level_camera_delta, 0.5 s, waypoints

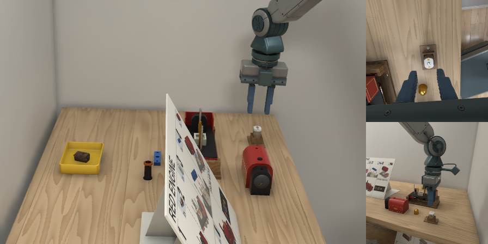R 219 582 1426, -2 100 0, 100 2 1, 32. Camera 1499, 2 40 91, 100 -5 0

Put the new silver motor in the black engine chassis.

R506514502500500499500
